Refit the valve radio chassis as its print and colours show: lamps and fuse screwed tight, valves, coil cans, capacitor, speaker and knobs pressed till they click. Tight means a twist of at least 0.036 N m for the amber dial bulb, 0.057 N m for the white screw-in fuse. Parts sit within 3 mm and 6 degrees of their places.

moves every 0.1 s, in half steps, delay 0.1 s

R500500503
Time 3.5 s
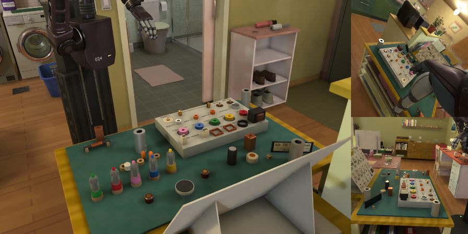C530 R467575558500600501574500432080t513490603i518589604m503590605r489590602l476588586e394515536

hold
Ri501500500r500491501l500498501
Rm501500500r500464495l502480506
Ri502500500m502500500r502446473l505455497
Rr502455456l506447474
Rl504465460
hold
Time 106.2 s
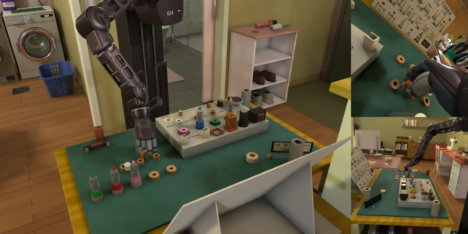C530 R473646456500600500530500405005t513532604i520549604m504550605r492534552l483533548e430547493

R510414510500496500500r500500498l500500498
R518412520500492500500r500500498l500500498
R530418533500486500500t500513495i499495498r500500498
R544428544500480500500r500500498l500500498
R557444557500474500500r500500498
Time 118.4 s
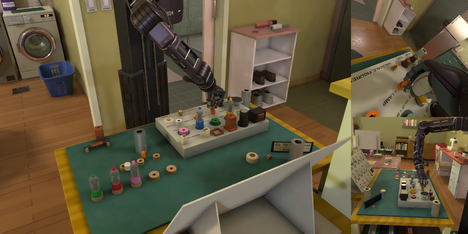C530 R533640516500600500581500558005t512530604i520548605m505548604r491536547l482535543e478543488

R503498503500598500500t502508498i499497499m500498500e497506500
R502500501499606502500t503508498i500499500m500501501e467542499
R500500503499608502500t502507498l500500501e452576505
R500500503499608502500t502505499i500499500r500500501e462592515
R502502501499608502500t502504499m500501500r500499502l500499502
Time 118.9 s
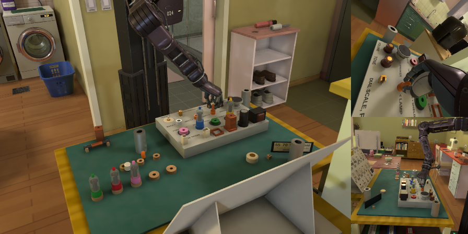C530 R533640516500600500596500472007t513529604i520549605m505549605r491536547l482535543e472554489

R502502501500602500500t501502499r500499503l501499502e525562526
R503500503500586500500t501502500i499498499r500499503l501499503e543538523
R503502505500568500500t500501500i499499499r500500503e587488520
R502502504499560502500t501504499i499498499m500499499r500500502e626442523
R501500498497538500500t501504499i499497499m500497499r500500501e598440519
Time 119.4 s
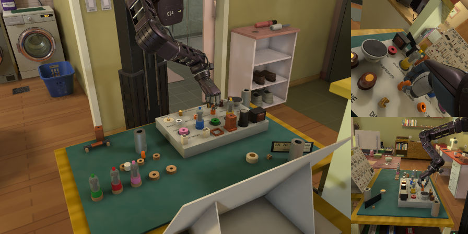C530 R533640517500600501549501413008t513529604i520550605m505551605r492535551l482534546e488557495

R501498498497518500500t501505499i499496499r500500499l500500499
Rt501508498i499496499m500496499r500500498
Rt501509497m500497499l500500498
Rt500506498i500497499m500498499
R502500501499496502500t500502500i500499500m500500499l501500500
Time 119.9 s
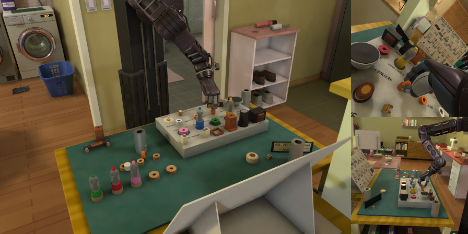C530 R533640517500600500538500407007t514529604i520549605m505549605r492535550l482534545e494553496

R500500500499490502500t499499500i500501500m500501500r500500501l500500501
R500500500500458500500t500497500i500503500m500504500
R499500502502420501500t500496500i500505500m500505501e434492470
R497498503502394501500m500504500e397500462
R497498503501388498500m500502500r500500501l500500501e383504466
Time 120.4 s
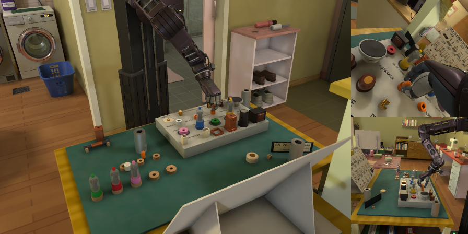C530 R533640516499600500569501428014t514525605i520552605m505553605r492535551l482534546e483552491

R499498502500388497500t499499500r500500502
R502498501500390497500r500499503l500500502
R504498501498388499500
R504498501500390500500r500500502
R502498501500390500500r500500502l500500501
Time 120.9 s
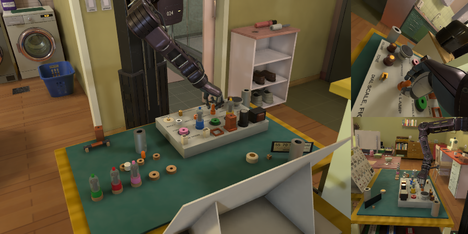C530 R533640516500600499598500518017t513524605i520554605m505554605r492534554l482534548e475545488

R500498500500388500500i500501500l500500501
R500498503501390498500e547500512
R502498504502390501500l501499502e537526515
R499498504500390503500e530544517
R497500500499390502500e533548522
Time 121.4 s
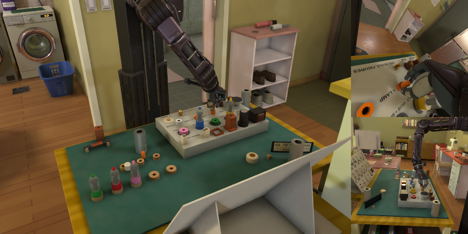C530 R534640516501600500539500592017t513524605i520555605m505554605r492534556l482533549e486546491

R497500503499392502500
R499500504499392502500
R501498506499390502500
R499498504499390502500
R499498504499390502500
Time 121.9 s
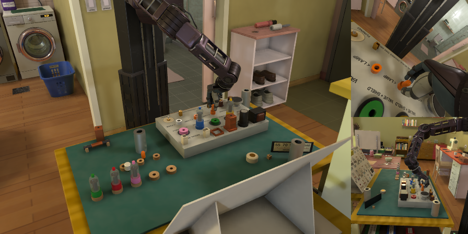C530 R533640516501600500446500584017t513524605i520555605m505554605r492534556l482533550e502552500

R499498504499390502500
R499500504499390502500
R499500504500390500500
R500498503500392500500
R497498503499390502500e534470525
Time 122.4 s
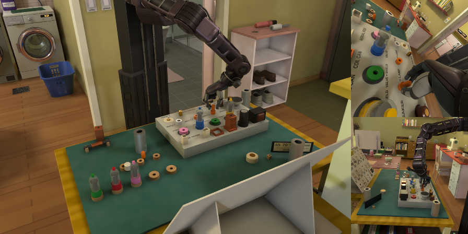C530 R533640516500600501400500502017t513524605i520555605m505554605r492534556l482533550e513549509

R497498503499390502500
R497498503500394500500
R499500502500394500500e504478501
R500500503500396500500e497490495
R500498503498432499500
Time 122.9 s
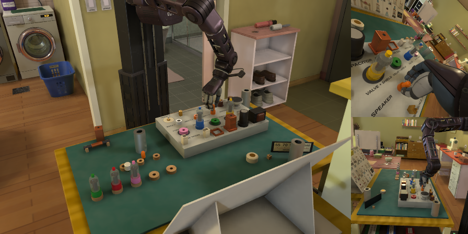C530 R533640516499600500443500418017t513524605i520555605m505554605r492534556l482533550e517542511

R500498503498472499500
hold
R502500501500500500500
hold
hold
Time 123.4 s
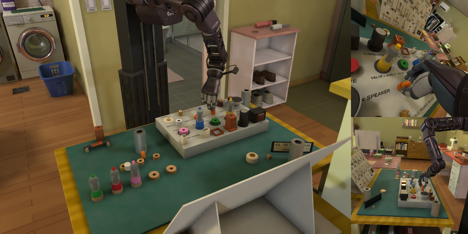C530 R533640516500600500462500408017t513524605i520555605m505554605r492534556l482533550e517542511

R500498503500502500500t500505500i500495500m500496501
R500498503500504500500
R500500503500506500500t500503500i500499500m501500500
R499500502500512500500t501511497i499496499m500496498r500500499l500500499
R499500502500546500500t500502500i500499500m500499500r499500500l500501500
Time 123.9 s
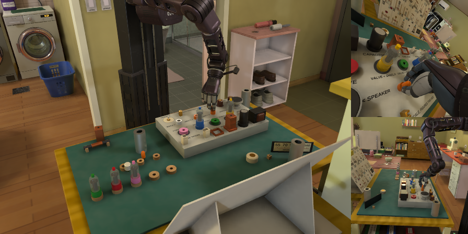C530 R533640516500600500457500410011t513528605i520551605m505551605r492534556l482533550e517542511

R499500502498584499500t500502499i500498500m500498500r499500500
R500500500500606500500t500502499m500501500
R500500500500610500500t501507498i500498499m500498499r500500499l500500499
R499500502500610500500t501510497i499497498m500497498r501500497l500500498
R499498502500608500500t502511497i499496498m500495498
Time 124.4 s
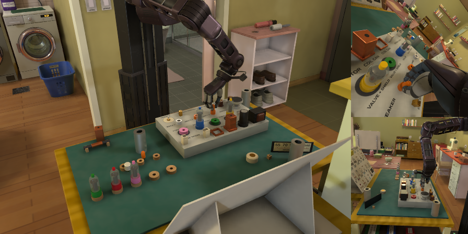C530 R533640516500600500403500474008t512529604i520549605m505550605r491534555l482533549e513550508

R499498502500610500500t502511497l501500498e476516483
R499498502500608500500t502513496i499495499m500495498r500500498l501501498e477504481
R499498502500610500500r500500498
R499498502500606500500t502512496r500500498l500500498
R497500503500608500500t501509497i499496499m500496499r500500498l500500498
